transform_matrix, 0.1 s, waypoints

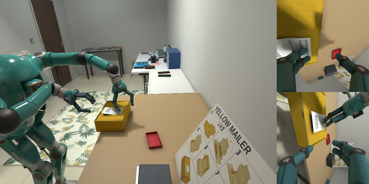R 519 -91 952, 87 1 -50, 50 0 87, 51, tips 0 -35 145, 12 33 147, -12 33 147. L 703 -23 912, 33 -43 -84, 94 10 32, 69, tips 0 42 145, 12 -48 147, -12 -41 146. Base. Camera 899 -845 1357, -12 91 -39, 99 10 -7
right matrix: -0.008 0.502 0.865 0.519 1.000 0.003 0.008 -0.091 0.001 0.865 -0.502 0.952; gripper: 0.051; thumb: 0.000 -0.035 0.145; index: 0.012 0.033 0.147; middle: -0.012 0.033 0.147
left matrix: 0.055 0.943 0.329 0.703 0.898 0.098 -0.429 -0.023 -0.436 0.319 -0.841 0.912; gripper: 0.069; thumb: 0.000 0.042 0.145; index: 0.012 -0.048 0.147; middle: -0.012 -0.041 0.146
base: 0.000 0.000 0.000

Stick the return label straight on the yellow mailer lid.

right matrix: -0.006 0.503 0.864 0.521 1.000 0.004 0.005 -0.091 -0.001 0.864 -0.503 0.952; index: 0.012 0.033 0.146
left matrix: 0.062 0.943 0.327 0.687 0.905 0.085 -0.416 -0.020 -0.420 0.322 -0.848 0.899; gripper: 0.062; index: 0.012 -0.033 0.148; middle: -0.012 -0.040 0.146
